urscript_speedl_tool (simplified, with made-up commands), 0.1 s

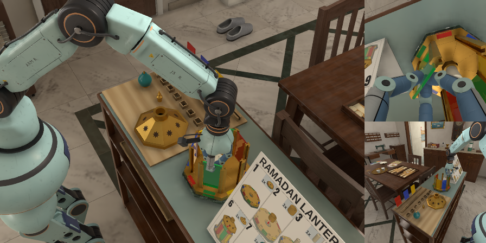R 80 903 661, -2 100 -3, 32 4 95, 1, tips 0 -11 147, 6 4 145, -5 4 146. Base. Camera 1052, -1 74 67, 100 1 0

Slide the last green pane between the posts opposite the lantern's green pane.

speedl(in_tool([-0.002, 0.001, 0.039, 0.00, 0.00, 0.00]), a=5)
rq_move(255)
set_thumb([0.000, 0.000, 0.000])
set_index([0.000, 0.000, 0.000])
set_middle([0.000, 0.000, 0.000])
set_base([0.000, 0.000, 0.00])
